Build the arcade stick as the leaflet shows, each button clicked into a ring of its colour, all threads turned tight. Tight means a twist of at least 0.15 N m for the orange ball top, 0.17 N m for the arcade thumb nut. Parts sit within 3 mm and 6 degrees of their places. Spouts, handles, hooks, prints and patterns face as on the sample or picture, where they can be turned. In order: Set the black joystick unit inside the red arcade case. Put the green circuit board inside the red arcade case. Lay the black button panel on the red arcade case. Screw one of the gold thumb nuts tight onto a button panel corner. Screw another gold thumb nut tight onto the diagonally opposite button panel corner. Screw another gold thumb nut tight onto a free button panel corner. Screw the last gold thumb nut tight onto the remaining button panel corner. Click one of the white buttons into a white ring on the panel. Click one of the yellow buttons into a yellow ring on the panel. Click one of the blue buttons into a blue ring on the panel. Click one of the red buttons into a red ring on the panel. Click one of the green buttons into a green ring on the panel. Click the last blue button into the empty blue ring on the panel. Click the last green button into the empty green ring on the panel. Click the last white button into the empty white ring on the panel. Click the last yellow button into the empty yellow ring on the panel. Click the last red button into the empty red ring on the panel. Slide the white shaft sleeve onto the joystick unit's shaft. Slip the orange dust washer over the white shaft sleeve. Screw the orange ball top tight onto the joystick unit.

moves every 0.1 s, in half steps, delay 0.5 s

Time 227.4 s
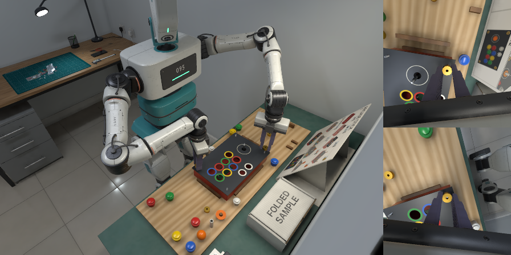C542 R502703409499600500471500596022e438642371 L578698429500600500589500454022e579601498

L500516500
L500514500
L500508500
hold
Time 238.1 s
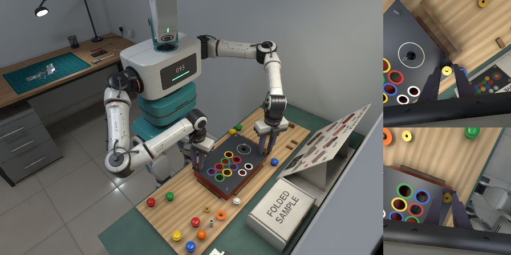C542 R502703409500600500418500557028e438651375 L579703429500600500598500520031e584618502

R500500500500390500500 L500500500500390500500
R500500500502390500500 L502498500500390500500
R500500500502390500500 L500500500500390500500
R500500500500392498500 L500500500498390500500e500490502
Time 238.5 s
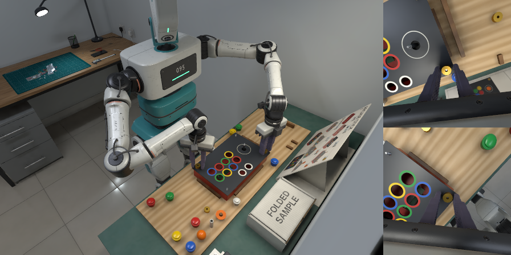C542 R502703409500600500400500498031e438649373 L579703429500600500567500575031e583617501

R500500500500392498500 L500500500498392500500
R500500500500390500500 L500500500500392500500
R500500500500390500500 L500500500500390500500
R500500500500390500500 L500498500500390500500e498488500
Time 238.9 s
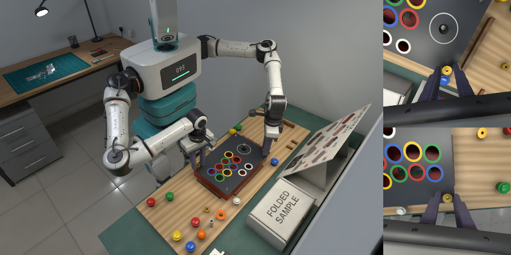C542 R502703410500600500427500431031e438645372 L579703429500600501499499600031e583616501

R500498500500390500500 L500498500500390500500
R500500500502390500500 L500500500500390500500
R500500500502392500500 L500502500500392500500
R500500500500392500500 L500500500500392500500e496486496
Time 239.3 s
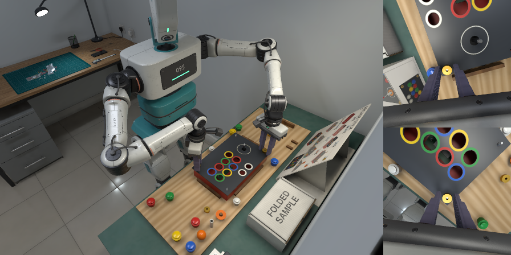C542 R502703409500600500512500401031e437643372 L579703428500600500419500559031e583615500

R500500500500390500500 L500500500500390500500
R500500500500390500500 L500500500500390500500
R500500500500390500500e502482496 L500500500500390500500
R500500500502390500500 L500498500500390500500
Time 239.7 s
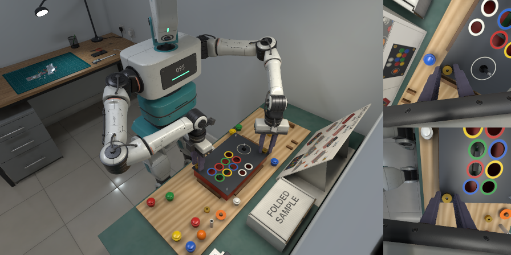C542 R502703409500600501575500434031e438640371 L579703429500600500400500490031e582613500

R500500500502392500500 L500500500500392500500
R500500500500392500500 L500500500500392500500
R500500500500390498500 L500500500500390500500e494482494
R500500500500390498500 L500500500500390500500
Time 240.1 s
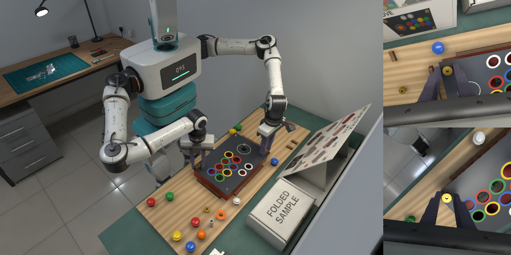C542 R502703409500600500598500522031e438637370 L579703429500600500449500414031e582610499

R498500500500390500500 L498500500500390500500
R500500500500396500483 L500500500500396500483
R500498500500424500500 L500500500502424500500
R500500500500456500500 L500500500502456500500
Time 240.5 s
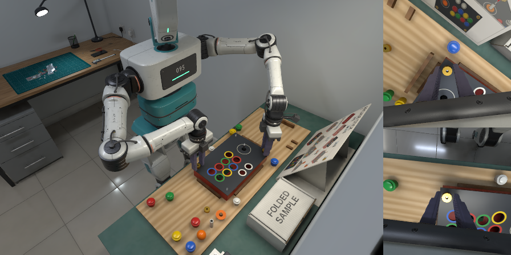C542 R502703409500600500559500581031e438635370 L579703429500600500519500402031e581608498

R500500500500480500500 L500500500500480500500
L500500500
hold
R500500500500500500500
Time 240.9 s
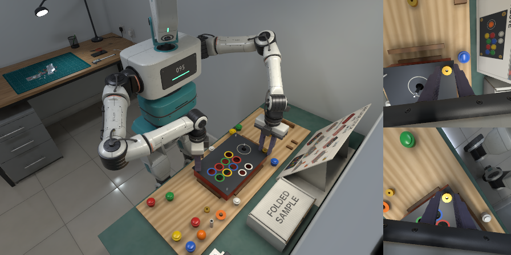C542 R502703410500600500484500599031e438633370 L579703429500600500583500444031e580605497

hold
L502500500500500500490
hold
hold
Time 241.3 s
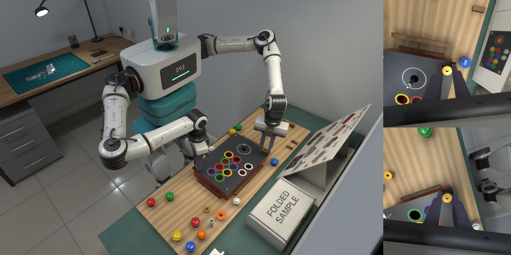C542 R502703409500600500471500596022e439633370 L579703429500600500590500456022e579605497

R500500500500514500500 L502500500500514500500
R500500500500532500500 L502500500500532500500
R500500500500564500500 L502500500500564500500
R500500500500594500500 L502500500500594500500
R500500500500606500500 L502500500500606500500
R500500500500608502500e500504500 L502500500500608500500
R500500500500610502500 L502500500500610500500
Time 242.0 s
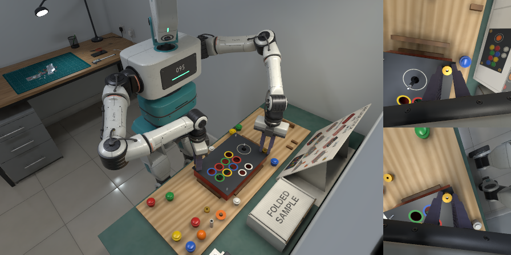C542 R502703409500600500482500598022e438633370 L579703429500600500584500446022e580605497

R500498500500610500500 L502500500500610500500e502504504
R500498500498610500500 L502500500500610500500
R500498502500610502500 L502500500500610500500
R502498502500608502500 L502500500500610500500
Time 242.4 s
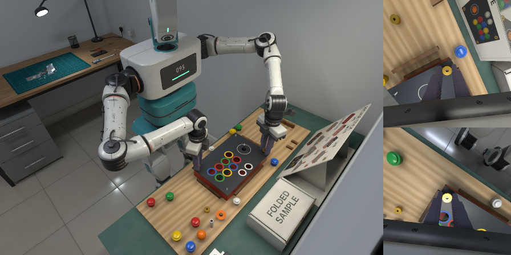C542 R502703409500600501555499584022e438635370 L579703429500600500524500403022e581609498

R502498502500608500500 L502500500500610500500
R502498502500610500500 L502500500500608500500
R502498502500610500500 L502500500500608500500
R502498502500610500500 L502500500500610500500
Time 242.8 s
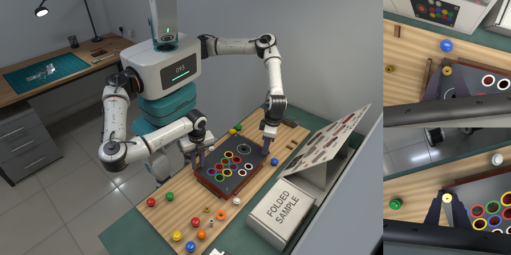C542 R502703409500600501599500515022e438637370 L579703429500600500444500417022e582611499

R502498500500610500500 L502498500500610500500e502502506
R502498500500608500500 L502498500500610500500
R502498500500608500500 L502498500500610500500
R502498500500610500500e502506502 L502498500500610500500
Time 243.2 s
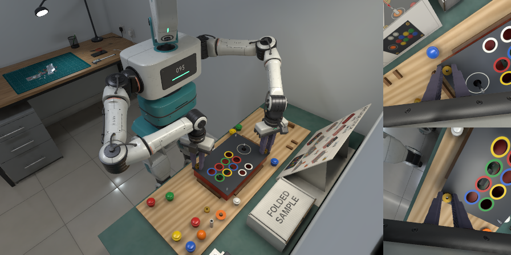C542 R502703409500600500578500437022e437640371 L579703428500600501401500485022e582613500

R502498500500610500500 L502498500500610500500
R502498500500610500500 L502498500500608500500
R502498500500610500500 L502498500500608500500e500500500
R502498500500610500500 L502498500500610500500
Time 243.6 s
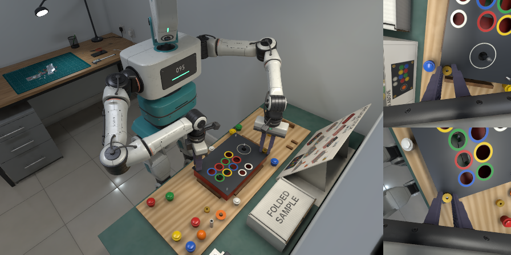C542 R502703409500600500507500400022e437643372 L579703428500600500423500564022e583615500

R502498500500610502500 L502498500500610500500
R502498500500610502500 L502498500500610500500
R502498500498610500500 L502498500500610500500
R502498500498608500500 L502498500500610500500
